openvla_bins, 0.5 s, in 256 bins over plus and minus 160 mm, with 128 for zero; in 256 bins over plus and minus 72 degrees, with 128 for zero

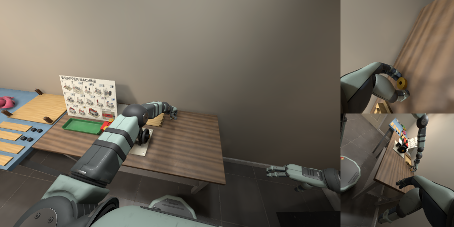R 429 258 433, 0 66 75, -81 -44 38, 79, tips 13 -7 104, 20 85 106, 5 85 105, -9 34 55. L 23 22 872, 0 66 75, -53 64 -56, 36, tips 13 -16 105, 20 -63 105, 5 -64 105, -8 -34 55. Base. Camera 685, 0 -66 -75

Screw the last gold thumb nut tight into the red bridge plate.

128 128 128 128 128 128 251 128 128 128 128 128 128 128 128 128 128 128 128 128 128 128 128 128 128 63 128 123 128 128 134 128 128 133 128 128 128 128 128 128 128
